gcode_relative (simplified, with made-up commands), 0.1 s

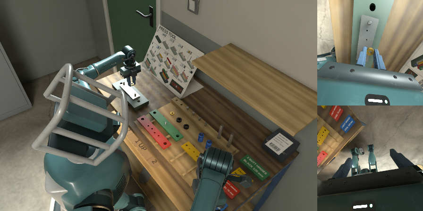R 375 -181 337, 0 0 -100, 0 -100 0, 110. L 201 672 91, 0 0 -100, 88 47 0, 21. Base. Camera 194 -481 1055, 10 70 -71, 99 -14 0

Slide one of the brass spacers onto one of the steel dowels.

T2 G91 G1 X-11.7 Y12.2 Z-0.7 A0.0 B0.0 C0.0 S9.7
